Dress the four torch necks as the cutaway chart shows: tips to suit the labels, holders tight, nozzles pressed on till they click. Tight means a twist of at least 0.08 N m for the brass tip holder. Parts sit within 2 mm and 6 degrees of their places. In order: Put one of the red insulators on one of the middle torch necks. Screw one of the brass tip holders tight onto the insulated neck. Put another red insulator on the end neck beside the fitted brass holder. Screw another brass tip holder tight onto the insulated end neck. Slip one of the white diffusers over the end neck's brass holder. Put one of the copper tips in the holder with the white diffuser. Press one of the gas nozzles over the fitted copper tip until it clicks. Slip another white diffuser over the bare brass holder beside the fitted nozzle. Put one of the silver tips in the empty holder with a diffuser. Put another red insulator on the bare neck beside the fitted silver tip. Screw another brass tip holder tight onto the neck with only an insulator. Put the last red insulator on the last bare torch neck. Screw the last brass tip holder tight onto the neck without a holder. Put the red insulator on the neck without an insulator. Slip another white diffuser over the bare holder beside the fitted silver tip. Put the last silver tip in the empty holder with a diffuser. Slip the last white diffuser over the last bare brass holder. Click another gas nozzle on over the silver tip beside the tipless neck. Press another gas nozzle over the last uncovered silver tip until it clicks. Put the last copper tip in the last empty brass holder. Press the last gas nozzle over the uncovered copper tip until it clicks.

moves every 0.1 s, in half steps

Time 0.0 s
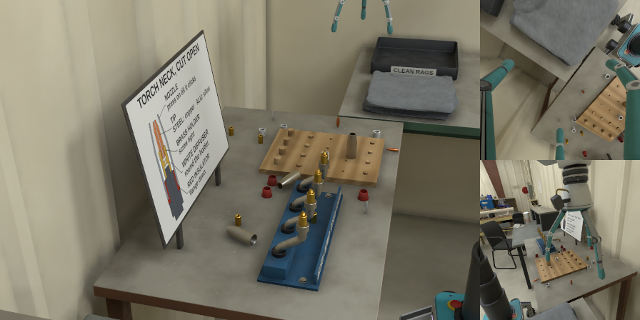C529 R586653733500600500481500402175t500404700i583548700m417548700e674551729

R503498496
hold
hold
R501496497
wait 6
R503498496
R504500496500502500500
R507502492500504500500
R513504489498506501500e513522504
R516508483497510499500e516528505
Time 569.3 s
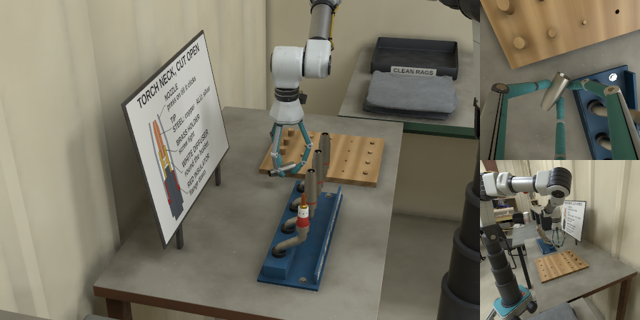C529 R519708605500600500538500408030t500475699i516510699m483511699e559596678

R456486444500628500500e453508459
R455490442500630500500e454512458
R457490441498632501500e456510457
R455492442498632501500
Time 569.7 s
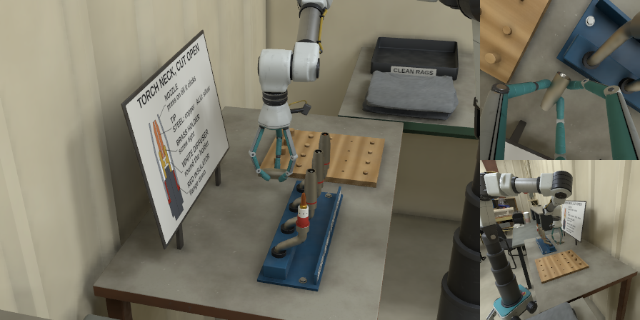C529 R511707596500600500470500405030t500475699i516510699m483510699e551597671

R455492442499632503500
R455494442500632500500
R456498439500632500500e460518451
R454500440500632500500e461518448
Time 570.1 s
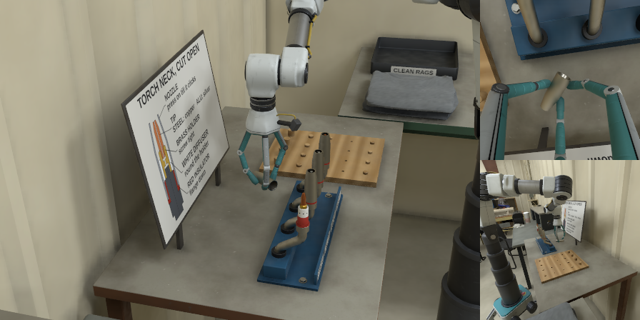C529 R504707587500600500415500448030t500475699i516510699m483510699e544600663

R455506442501630502500e462520447
R456514444501620502500e467526447
R460526446499602503500e469530446
R469538455498570501500
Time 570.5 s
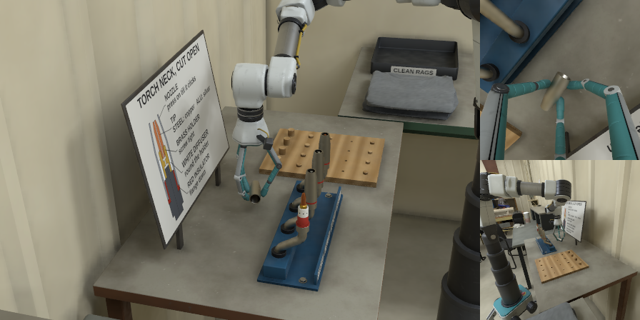C529 R497710578500600500400500508030t500475699i516510699m483510699e538603654

R480544470
R489534483
hold
hold
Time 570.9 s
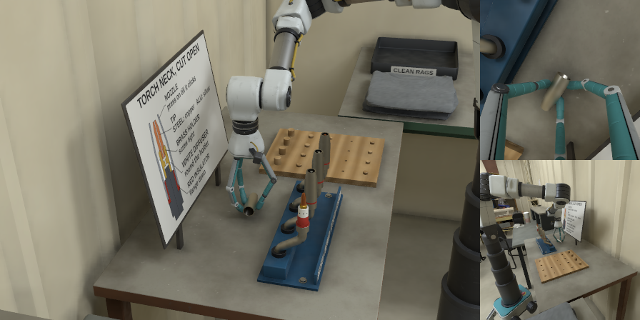C529 R495715576500600500402500519030t500475699i516510699m483510699e536607650

hold
hold
R502504499
R502508499
R504508498
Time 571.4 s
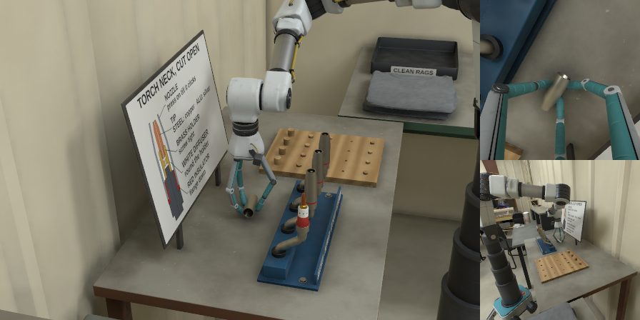C529 R494716575500600500402500519030t500475699i516510699m483510699e536608650

R504504498
hold
hold
hold
R502500499
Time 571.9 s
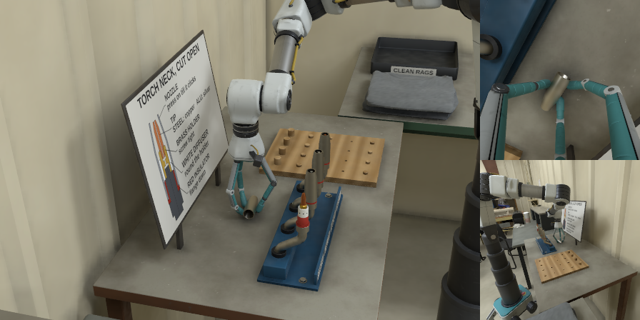C529 R495717575500600500402500519030t500475699i516510699m483510699e536608650

R503502501
R503506501
hold
R502504499
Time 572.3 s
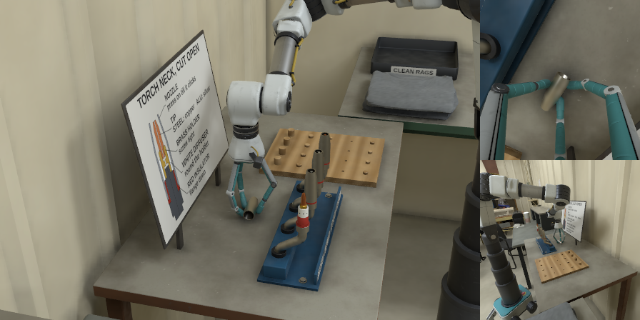C529 R495718576500600500402500519030t500475699i516510699m483510699e536609649

R501504497
hold
R504502498
hold
hold
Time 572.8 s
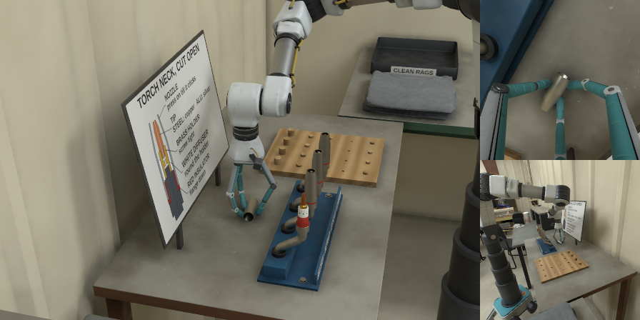C529 R494719576500600500402500519030t500475699i516510699m483511699e536609649

Rt500507499i498495499m500496500
R502500499t500502500i499498500m500499500
Rt500499500i501500500m499500500
Rt500499500i501500500m499500500
Rt500498500i502501500m498501500
Rt500498500i503501500m497501500
Rt500495500i507503500m492504500
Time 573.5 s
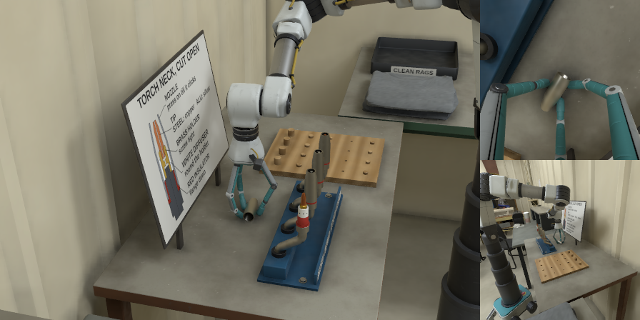C529 R494719576500600500402500519034t500472700i518512699m482512699e536609649

Rt500495500i509504500m492504500
Rt500498500
hold
hold
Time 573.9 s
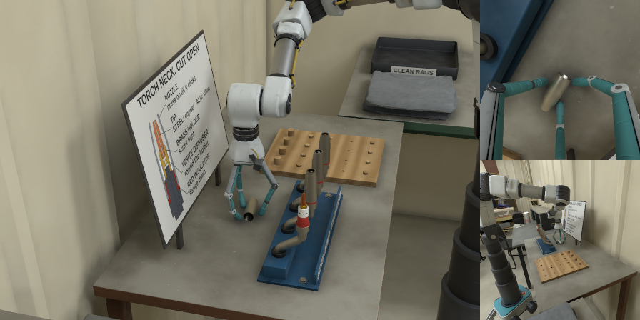C529 R494719576500600500402500519051t500468700i527516699m472516700e536609649

Rm499500501
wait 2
R504472498
R504450498500504500500t500503500i498498500m503498500
R503436501492516502500t500504499i496497499m505497499
R503440505480534501500t500502500i499499500m502499500
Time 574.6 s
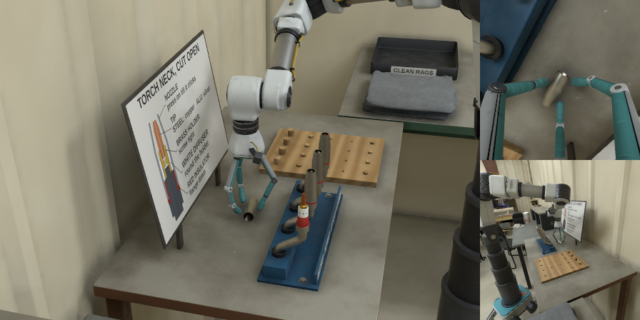C529 R494714576500600499402500521045t500471699i525514699m475515700e537607651

R504456513464558500500e555486582
R504472521449580496500e573494597
R505484524441592489500
R504490527436596483500
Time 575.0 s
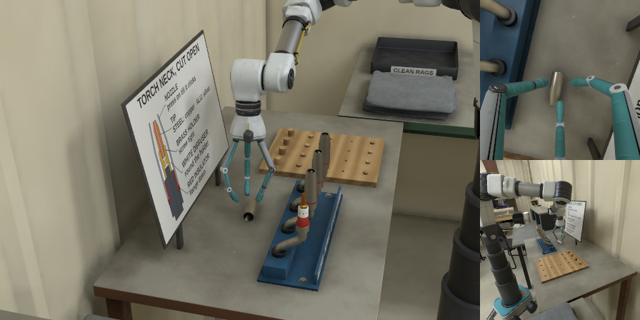C529 R495708577496597477417510554045t500471700i525515699m475515700e546606664

R504496530432596476500
R504498530430594468500
R504502530428590460500
R503504528428584454500
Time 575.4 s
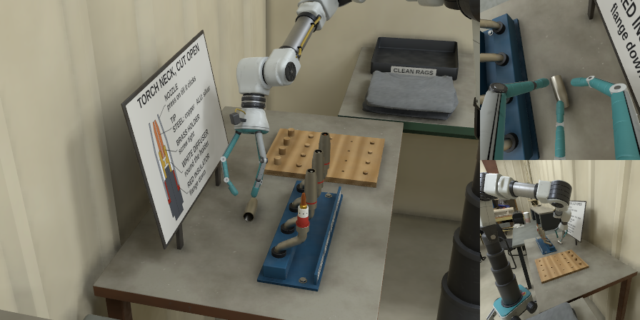C529 R495708579491584446456546578045t500471700i525515699m475515700e560607677

R501506529429578448500
R500506527432570445500
R499510525447552457500
R500516522466530472500
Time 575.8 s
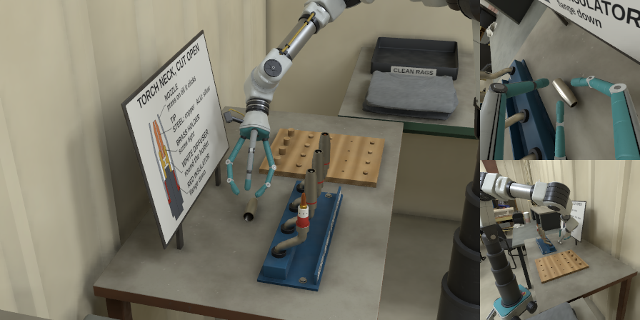C529 R495708582487565425498575566045t500471700i525515699m475515700e567609681

R501514515482514487500
R502508508
hold
hold
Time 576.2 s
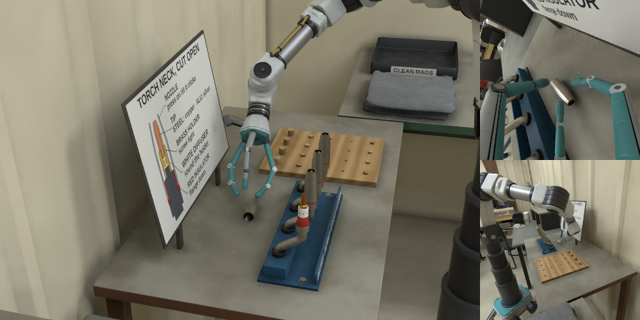C529 R494710584484557420511582556045t500471700i525515699m475515700e568612681

hold
hold
R507506487
R513512476501498502500
R517518467
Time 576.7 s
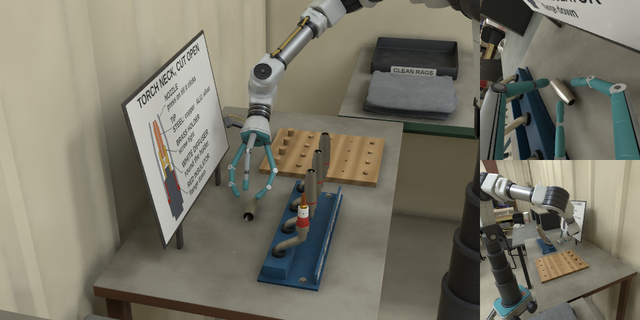C529 R495711583485557419511582556045t500471700i525515699m475515700e567612681

R519518466
R514514475
hold
hold
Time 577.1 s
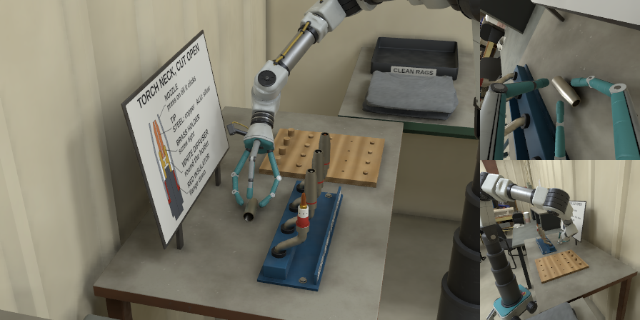C529 R497714579485557419510582556045t500471700i525515699m475515700e566614679

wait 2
R503498496
R503502496
R502506495
R502508495
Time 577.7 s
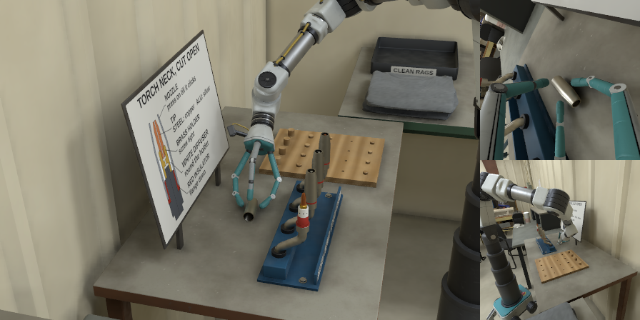C529 R497715579485557419510582556045t500471700i525515699m475515700e566615679

R502508495
R502508495
R502508495
R502506495
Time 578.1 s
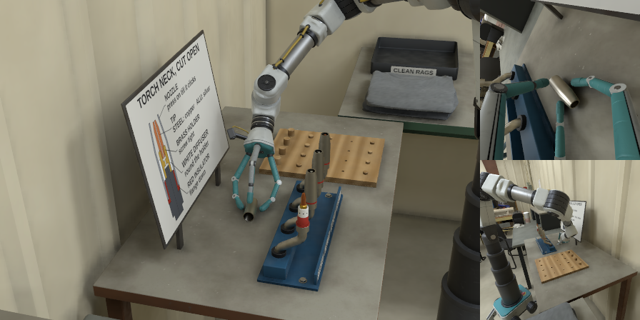C529 R497716578485557419510582556045t500471700i525515699m475515700e566616678

R502504495
hold
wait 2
Rt500502500i499499500m502499500
R502500499t500506499i493496499m508496498
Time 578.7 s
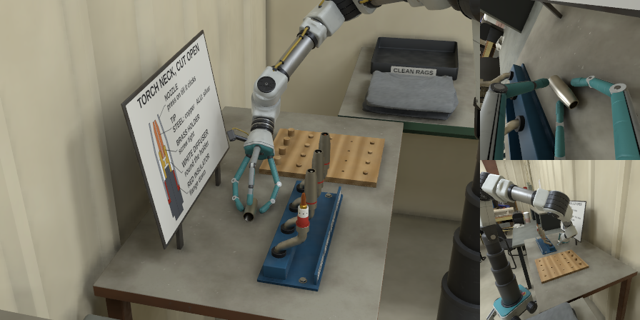C529 R497717578485557420510582556044t500472700i525514699m476514700e565617678

Rt500511497i486492496m514492496
R502500499t500517495i480489493m520488493
Rt500514496i482490494m518490494
Rt500511498i482491495m519491494
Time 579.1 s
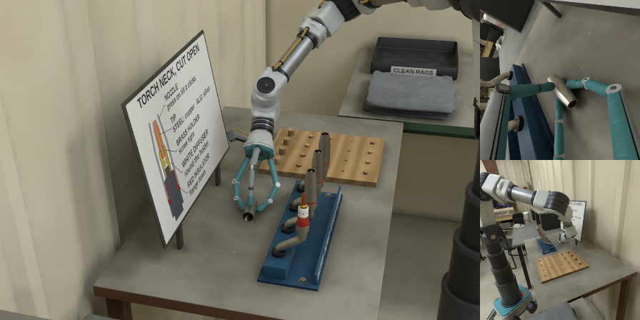C529 R497718578485557419510582556024t500484696i518509697m483508698e565617678

R504498498t500509498i481491494
Rt500508498
R503494496i481492493m519492493
R503488496
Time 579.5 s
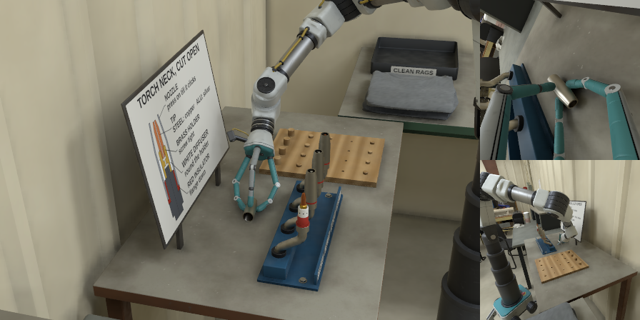C529 R497718578485557419510582556023t500484697i518508698m483508698e565617678

R503478496i480492493
R504470498
R502462499i480493493m520493493
R502456499
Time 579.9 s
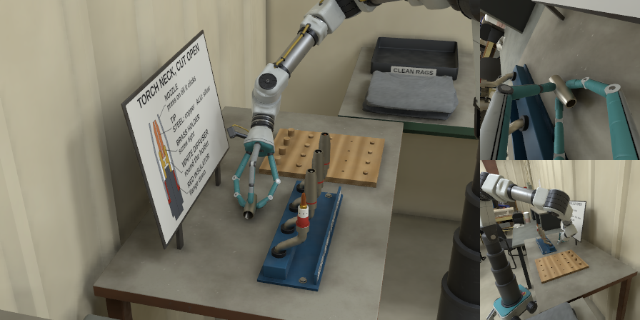C529 R497714578485557420510582556022t500485697i518508698m483508698e566615679

R502452499
R503450496
R503462496i479493493
Rm521494493
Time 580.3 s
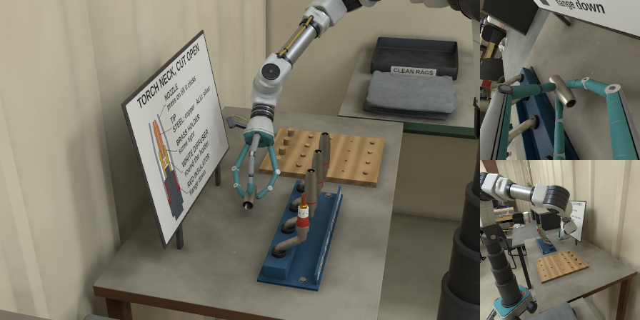C529 R497708578485557420510582557022t500485697i518509698m483508698e567611681

hold
R504494498t500506498i479493493
Ri479494493
hold
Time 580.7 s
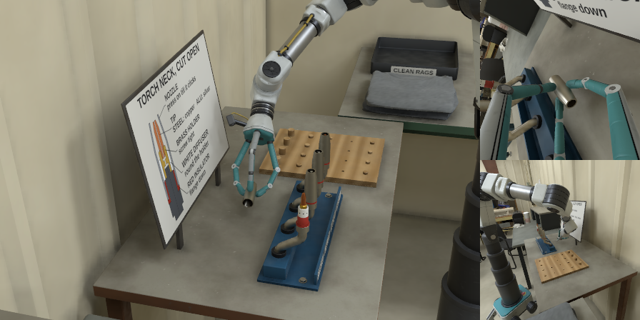C529 R497707578485557420510582557022t500486697i518509698m484508698e567611681

Ri478494493
hold
R503498496510498502500m522494493
R504496494525498505500
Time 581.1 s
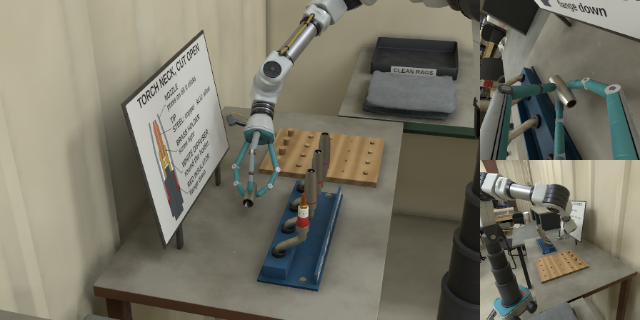C529 R497707578485559421510581558022t500486697i518509698m483508698e567610681

R504494491537496511500
R503490487543494514500t500505499m523494492
R504488487546494515500
R505488484547494514500i477494492
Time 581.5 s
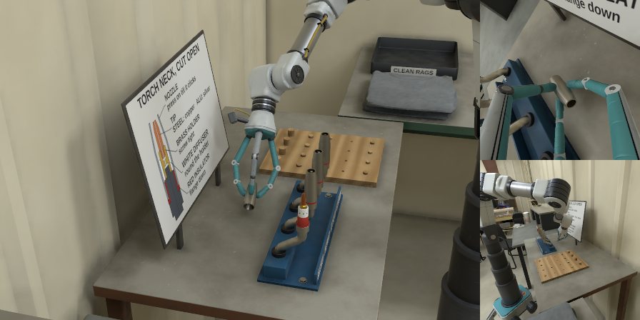C529 R497708578484575436503565576022t500486697i518509698m484509698e565606681

R504490482551492512500t500504499m523494492e473496482
R503490483554492513500e462500472
R498492483554490513500i478495493m523495492
R499494485555490511500
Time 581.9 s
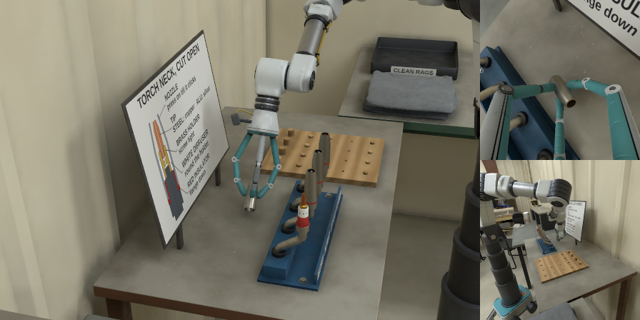C529 R497708577481589458495541591022t500486697i518510698m483509698e559606677

R500494487555488508500
R501494484555488506500
R502496486556488505500t500503499
R502496486555486504500
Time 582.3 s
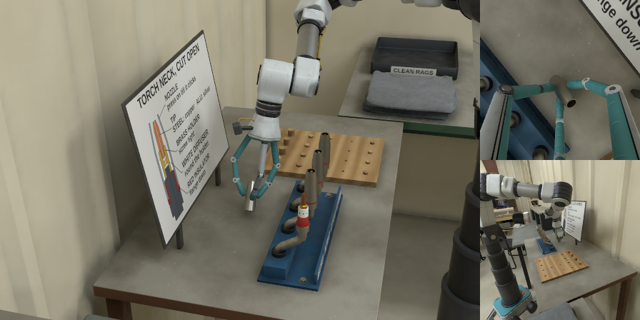C529 R497708576480597485488513598022t500486697i518510698m484509698e549607667

R502496486556486501500i477495492e424498406
R501496484555486499500e424494397
R503498483556486496500t500503499
R503500483555486495500m523496492
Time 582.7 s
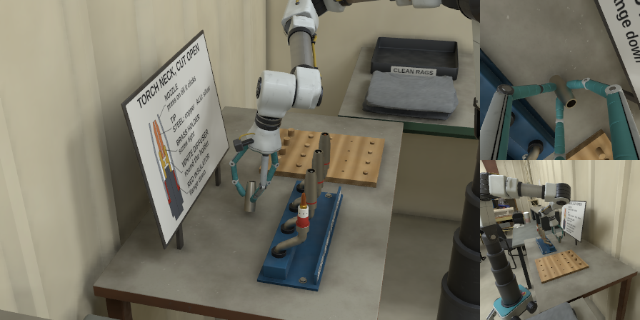C529 R497709576481597513480484597022t500486697i518510698m483509698e537607652

R504500485556486492500
R504500485556488492500t500502499
R502500486554488491500
R503500487539492494500
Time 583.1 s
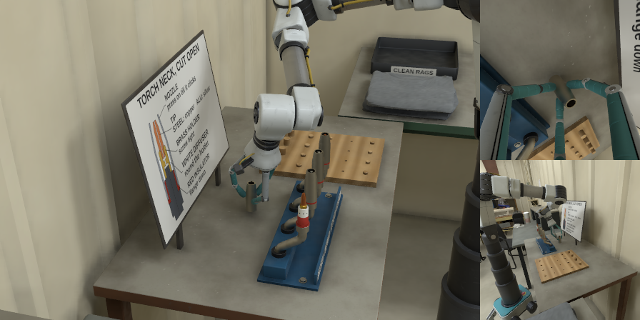C529 R497709576484591539472458586023t500485697i518510698m484509698e528608632

hold
Rt500503500
R503496501503498501500i477495492m524495492
hold
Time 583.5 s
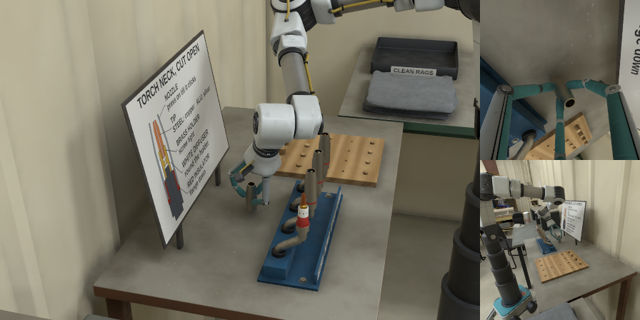C529 R498709576484588545471453583023t500485698i517510698m484509698e526609626

hold
R504498498m523495492
R504502498i477496492
R504508498t500503499
R502510499
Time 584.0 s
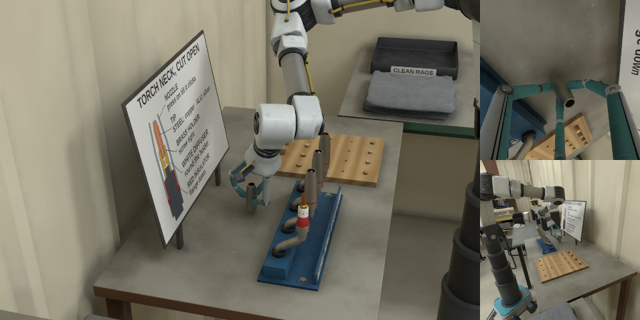C529 R498709576484588545470453583023t500485698i517510698m484509698e526609626

R502510499
R502510499e499502494
R504508498
R503506496
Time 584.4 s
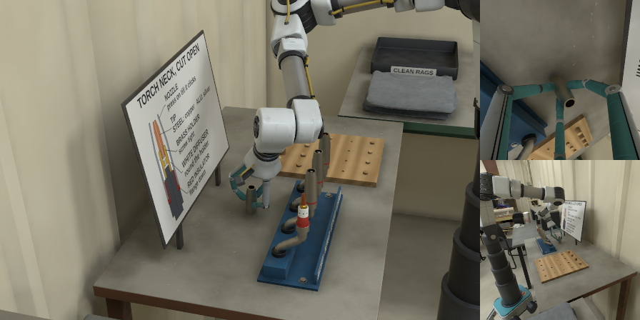C529 R497712576484588545470452583023t500485698i517510698m484509698e526610625

R504504498
R502504499t500502499
R502504499
R502504499m523496492
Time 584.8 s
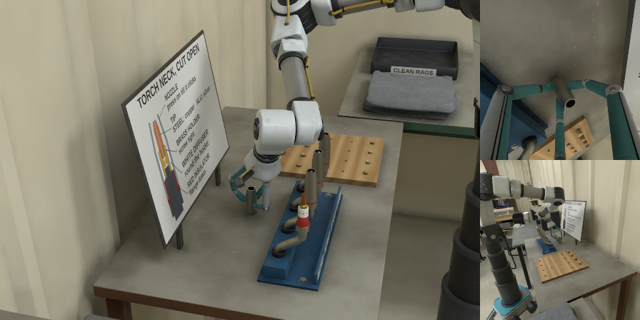C529 R497712576484588545470452583023t500485697i517510698m484510698e526610625

R504496498i478496493
hold
hold
Rm524494492
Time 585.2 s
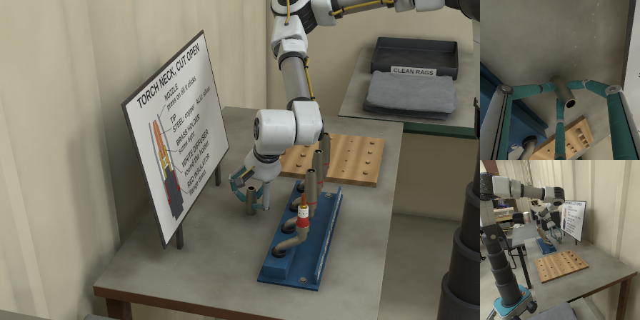C529 R498712576484588545470453583023t500485697i517510698m484510698e526610625

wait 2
Rt500501500i484497495m517496494
Ri495499499m505499499
Rt500499500i501500500m500501500
Rt500499500i501501500m499501500
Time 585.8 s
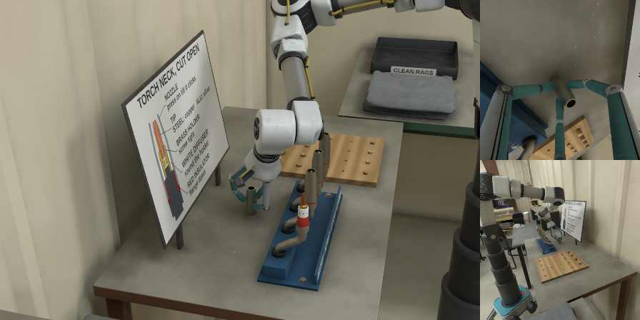C529 R498712576484588545470453583025t500485697i519511699m482510699e526610625

Rt500498500i501501500m499501500
Rt500497500i501501500m499501500
Rt500496500i503502500m497502500
Ri502502500m498502500
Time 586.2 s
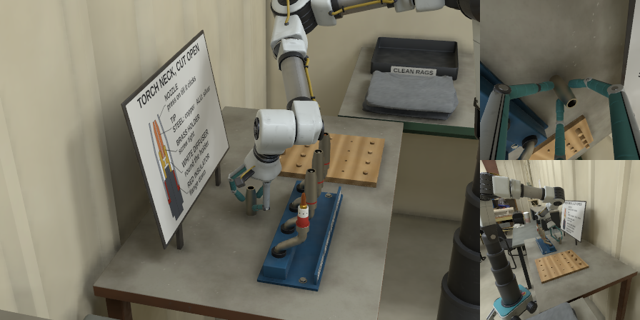C529 R498712576484588545470453583033t500480697i522513699m479512699e526610625

Rt500496501m498501500
Rt500495501m498501500
Rt500495502i501500501
Rt500496501
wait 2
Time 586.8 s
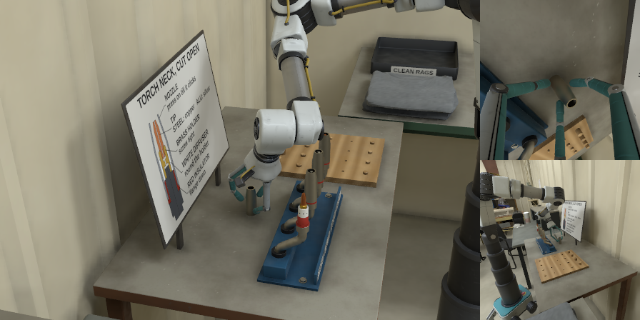C529 R498712576484588545470453583041t500473699i523513700m477513699e526610625

hold
R502470499
R502440499
R502410499501498497500
R502398499499488494500e497444526
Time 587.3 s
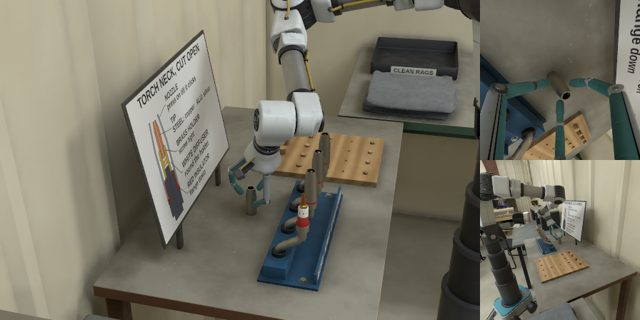C529 R497706576484588545470453583041t500473699i523513700m477513699e526607627

R501414502497460477500t500504499i494496498m505497499e502440539
R499440503494426461500t500500501i500499500m500500501e508444552
R501464506490400449500t500499501e514454560
R501476506488386445500i503502501m498501501e519464560
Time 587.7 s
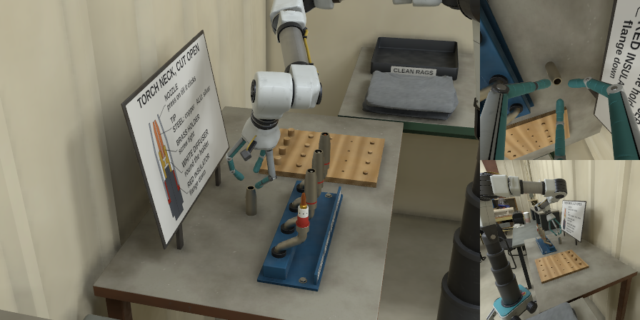C529 R497695576486592537439462570038t500474700i522512699m478513700e527598633

R499480507486380449500e522470563
R499482507484376454500e526472565
R500484509482374460500e529476566
R498484510479372463500e530476565
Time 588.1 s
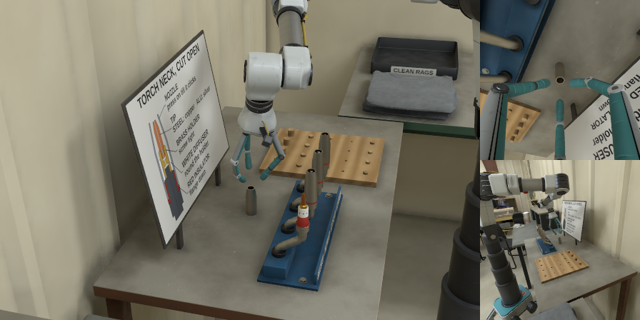C529 R497693576492597522402488517040t500473700i523513700m477513700e530593643

R498484510478372469500
R496488511476374474500
R498500510478386482500
R498516510480406487500
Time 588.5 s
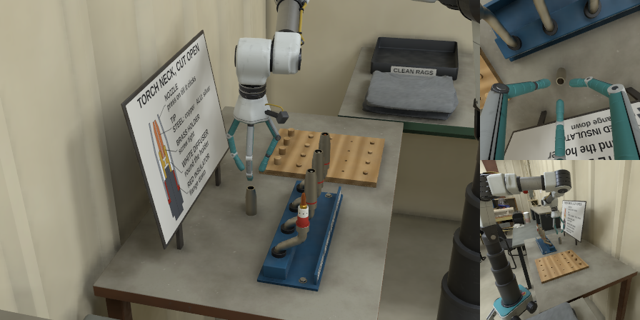C529 R497692577497600506412501452040t500473700i523513700m477513700e535591652

R499534507487438493500e515514521
R500544504494466496500e505516506
R501536502
hold
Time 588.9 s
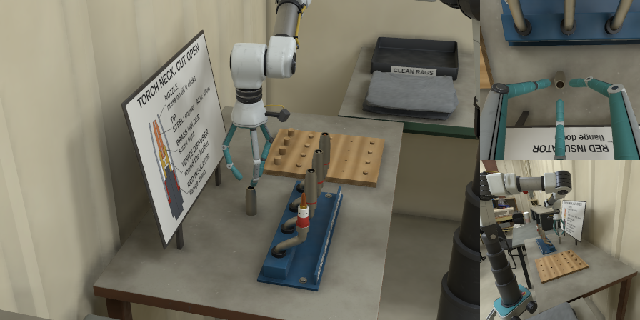C529 R497698578500600500428500431040t500473700i523513700m477513700e537593654

hold
hold
hold
R501518497500500500500
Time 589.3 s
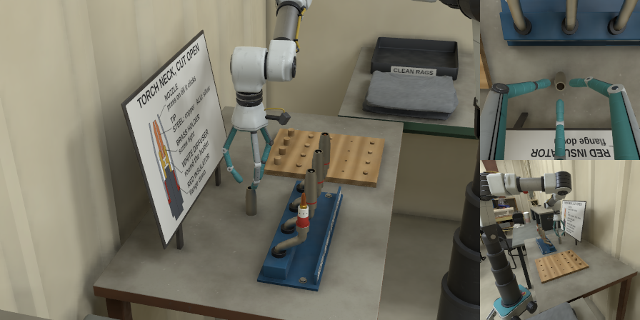C529 R497699578500600500429500430040t500473700i523513700m477513700e537594654

R501538497
R501552497
R502554499t500501500i499500500m501499500
R504548498t500506498i494497498m507496498
